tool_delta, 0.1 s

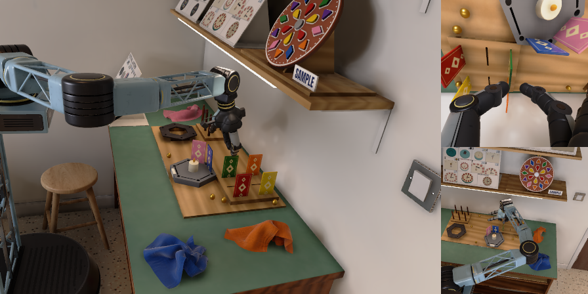R 110 594 1194, 22 96 19, -38 -9 92, 17, tips 0 -21 176, 30 125 157, 0 19 178, -30 125 157. Base. Camera 748, 5 45 89, 99 -12 0

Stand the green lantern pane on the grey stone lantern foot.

R499498503502500504501t500499500i500500500m500500500r500500500 B500500500
